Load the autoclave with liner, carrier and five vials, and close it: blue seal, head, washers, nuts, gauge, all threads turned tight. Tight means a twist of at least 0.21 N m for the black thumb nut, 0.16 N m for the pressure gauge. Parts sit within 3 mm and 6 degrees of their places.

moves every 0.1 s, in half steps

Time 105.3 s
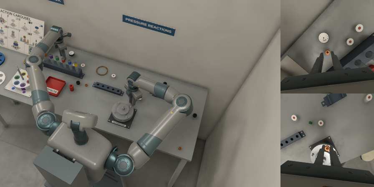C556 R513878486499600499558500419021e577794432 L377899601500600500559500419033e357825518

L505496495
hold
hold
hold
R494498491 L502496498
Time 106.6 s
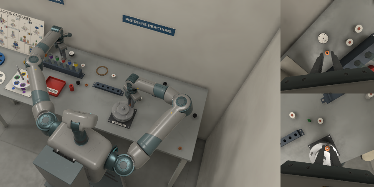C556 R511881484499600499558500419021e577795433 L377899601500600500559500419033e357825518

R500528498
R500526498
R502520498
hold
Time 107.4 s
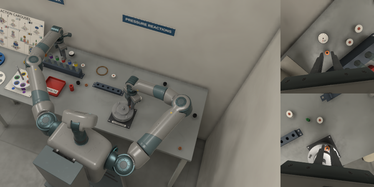C556 R511886484499600499558500419031e577798434 L377900601500600500559500419033e357825518

R501474496 L502532498
R503448495500502500503e497470488 L502530498
R514426489500506500500e505458474 L502520498
R526418478500514500500e514454460 L501510496500500500480
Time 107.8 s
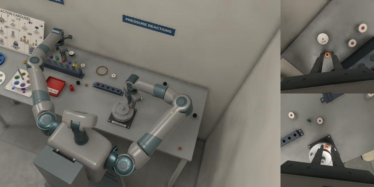C556 R511880484500600499557500418032e577794432 L378905601500600500559500419033e358828518

R547436461500526500500e532466442 L501504496
R566462447500536500500e548480428
R582492435500542500500e560496417
R589512429500546500500e565508412 L501494496
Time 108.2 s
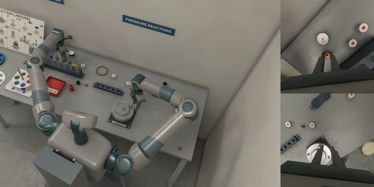C556 R521872476499600500542500409032e584789420 L378906601500600500559500419021e358828518

R592522426500548500500e564516408 L505474493
R592526424498550500500e561520405 L508450488
R592526424498550500500e557524404 L517418476
R592528424498550500500e554526400 L527398463
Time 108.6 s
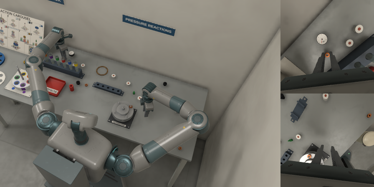C556 R536876464499600500514500401032e595792403 L379900600500600500559500419021e356825517

R592528424500550500500 L540388450
R592528426500550500500 L548386440e471444478
R592528424500550498500 L555388435e477446480
R592528426500548498500 L556388430e482448482
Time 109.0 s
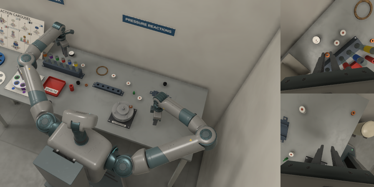C556 R552881452499600500485500401032e603798385 L386881591500600501559501419021e350816514

R592528424500548498500 L558392428e489456486
R592528426500548500500 L560396427e493458487
R592530426500550500500 L564412420e495462489
R592530426500550500500 L571430413
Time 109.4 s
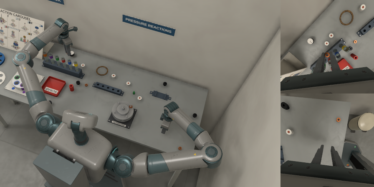C556 R567886440499600501458500409032e608805365 L396864580500600501559501419021e347808510

R592534426498550498500 L579460403
R590538427498550498500 L584484398
R588544427498548498500 L587502395
R585548432500546500500 L589512392e509492502
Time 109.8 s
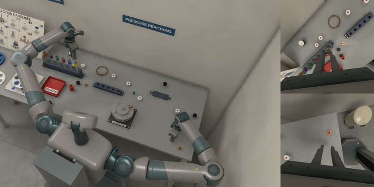C556 R583892428499600500434499425032e608815347 L410859563499600501559501419021e345806509

R573544441500540498500 L591516392
R559536452500532498500 L591518392
R536520469500520498500 L589520392
L587522395e536488517
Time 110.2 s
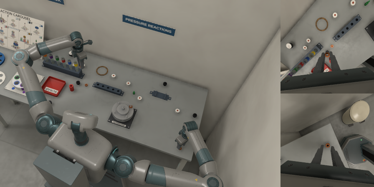C556 R593898420499600500421499439032e607823335 L423862548499600501559501419021e348805510

L589522392
L589522392
R498500498 L589522392
L589522394e571482523
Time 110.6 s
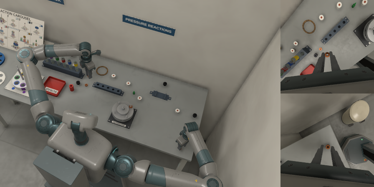C556 R594899419499600500419500441032e607823334 L440866528500600501559501419021e356802513

L587522395
L587522393
L587522393
L587522393e605480520
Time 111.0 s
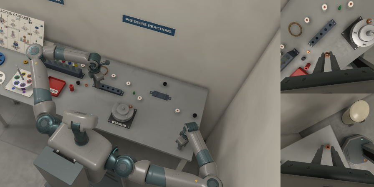C556 R594899419499600500419500441032e607823334 L454870511499600500559501419021e370799517

L587520395
L587520395
L587520395
L585520395
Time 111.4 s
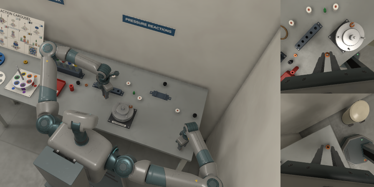C556 R594899419499600500419500441032e607823335 L470873493500600500559501419021e390795519

L580520398e626488495
L573518406e620486488
L562514421
L548510438
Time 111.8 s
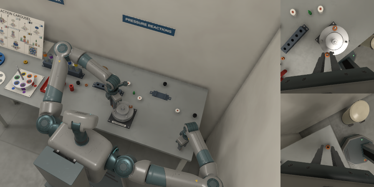C556 R594899419499600500419500441032e607823335 L483877477499600500559501419021e410792518

L528506461500500498500
hold
hold
hold
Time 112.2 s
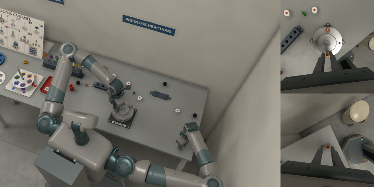C556 R594899419499600500419500441032e607823335 L487878472500600500559500419021e416792517

hold
hold
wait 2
R496496501 L496500501
L494500501
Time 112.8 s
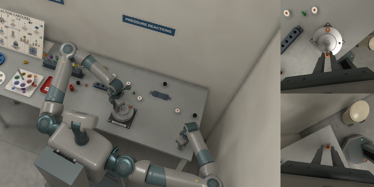C556 R594899419499600500419500441032e607823335 L487878472500600500559500419021e416792517

hold
hold
hold
L491500496
L484502491
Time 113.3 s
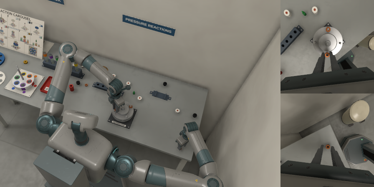C556 R594899419499600500419500441032e607823335 L486878473500600500559500419021e416792517

L481504490
L484506491
L489508494
L493512497
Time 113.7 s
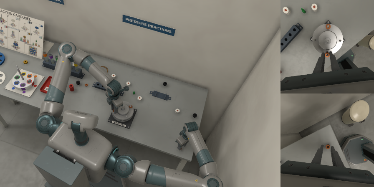C556 R594899419499600500419500441032e607823335 L484879471500600500559500419021e415793517

L496516499
L498518500
L498524498
L498528498
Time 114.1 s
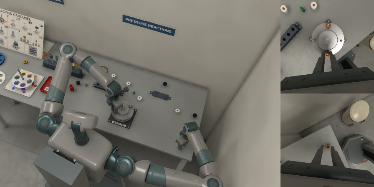C556 R594899419499600500419500441032e607823335 L483882471500600500559500419021e415795518

L498526498
L498520500
hold
hold
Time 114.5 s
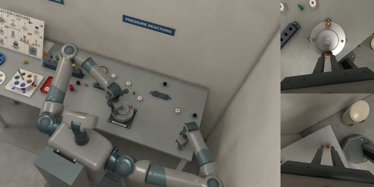C556 R594899419499600500419500441032e607823335 L484886471500600500559500419021e416797519

L498504498
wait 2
L498502498500500500510
L498498498500500500508
L496478501
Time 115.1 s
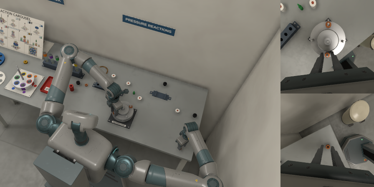C556 R594899419499600500419500441032e607823335 L484886471500600500559500419029e416797519

L495452503500502500503
R496496499 L488430511500508500500
L480424519500514500500
L464438539500526500500e434478500
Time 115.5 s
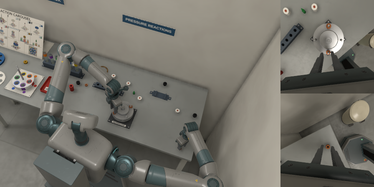C556 R594899419499600500419500441032e607823335 L482877473500600500556500417032e412793518

L449462558500538500500
L433492578500550500500
L424514591500560500500
L417530596500564500500
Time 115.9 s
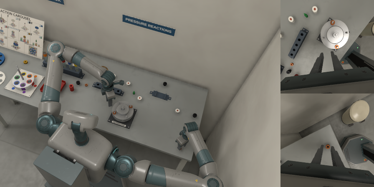C556 R594899419499600500419500441032e607823335 L473873484500600500533500406032e396796520

L415536599500566500500
L415538599502566500500e387556500
L415538599502566500500
L415538599502566502500
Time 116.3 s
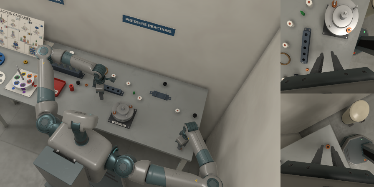C556 R594899419499600500419500441032e607823335 L461879499501600499500499400032e376806521

L415538599502566502500
L416538601502566500500
L416538601502566500500e420542479
L415538599502566500500e427536477
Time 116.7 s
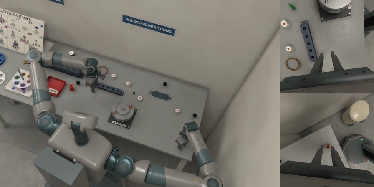C556 R594899419499600500419500441032e607823335 L445886518501600499458500409032e360814518

L417540596502566500500e436532477
L424544591502562500500
L430546583502556500500
L445546565502544502500
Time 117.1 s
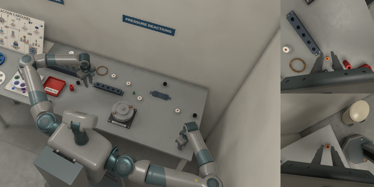C556 R594899419499600500419500441032e607823335 L433894534501600499429500430032e350820514

L457540548502532502500
L475528528502520502500
hold
hold
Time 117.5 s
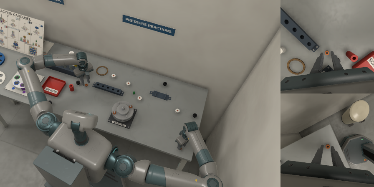C556 R594899419499600500419500441032e607823335 L427899540500600500419500441032e347823513

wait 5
L500498498
hold
hold
L502510498
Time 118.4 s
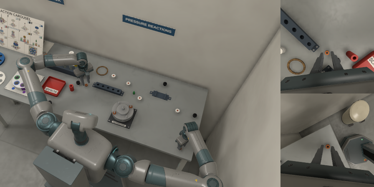C556 R594899419499600500419500441032e607823335 L427899540500600500419500441032e347823513

L503524497
L502532498
L500530498
L500522498
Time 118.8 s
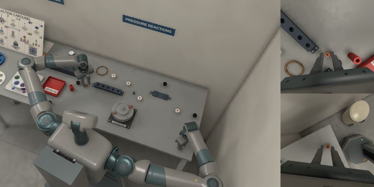C556 R594899419499600500419500441032e607823335 L428904540500600500419500441032e348825514

L500512498500500498480
L500506498
L498502498
hold
L498498498
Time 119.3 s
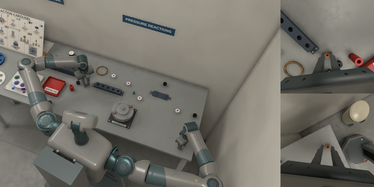C556 R594899419499600500419500441032e607823335 L428905540501600500419500441021e348826513

L501476496
L508452490e509472502
L526424478e518464506
L545414461e536454513
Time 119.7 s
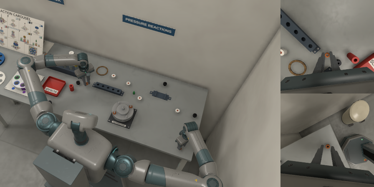C556 R594899419499600500419500441032e607823335 L430898538501600500419501441021e348823514

L569422442
L586438428
L601454418
L608462413
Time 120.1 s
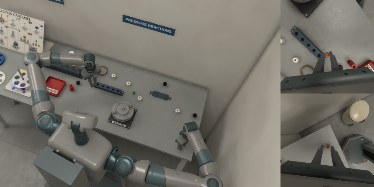C556 R594899419499600500419500441032e607823335 L445887527500600500419500441021e358816517

L610468412e609468529
L609470410
L607470411
L607470411
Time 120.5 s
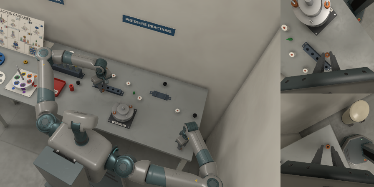C556 R594899419499600500419500441032e607823335 L464882512500600500419500441021e377811522

L607470411e629468508
L607472411e631468502
L604478414e628472496
L597484419e619482492
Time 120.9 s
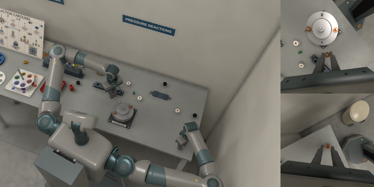C556 R594899419499600500419500441032e607823335 L480879499500600500419500441021e398805523

L581490433e604484487
L564496447e581492488
L538498467e550500493
L517500484e526502496
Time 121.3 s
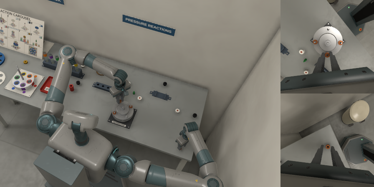C556 R594899419499600500419500441032e607823335 L492878489500600500419500441021e413803521

Le508504500
hold
hold
hold
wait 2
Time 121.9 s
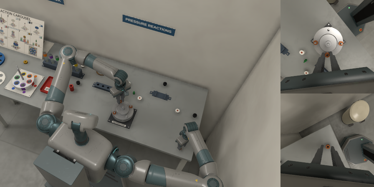C556 R594899419499600500419500441032e607823335 L493878489500600500419500441021e414803521

L496498501
hold
hold
L496498499
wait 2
L493500504
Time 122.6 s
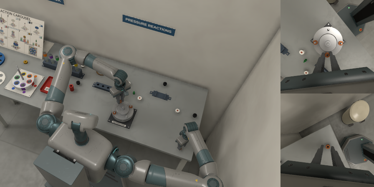C556 R594899419499600500419500441032e607823335 L492878489500600500419500441021e414803521

L488502509
L486504511
L488506511
L491508506
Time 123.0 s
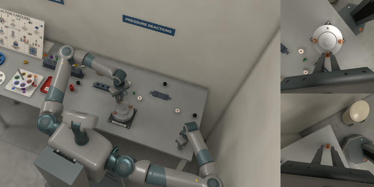C556 R594899419499600500419500441032e607823335 L491879490500600500419500441021e412804521

L494512501
L498516498
L498518498
L498524498
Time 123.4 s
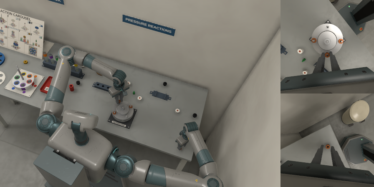C556 R594899419499600500419500441032e607823335 L491881491500600500419500441021e411806522

L498528498
L498526498
L498520498
L498512498
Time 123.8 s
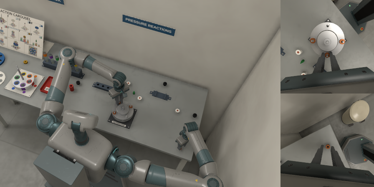C556 R594899419499600500419500441032e607823335 L491886491500600500419500441021e412809522

hold
hold
R494512499 L498504498500500500510
R492526500 L498498498500500500509
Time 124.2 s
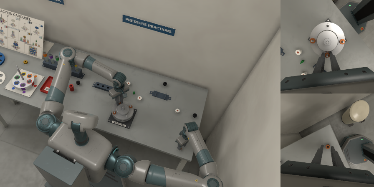C556 R594899419499600500419500441032e607823335 L491886491500600500419500441030e412809522

R492534500 L496478501500498500500
R496530499 L494454501500496500510
R496520499 L485436507500488500500
R498512498502500500480 L474432514500476500500e468456493
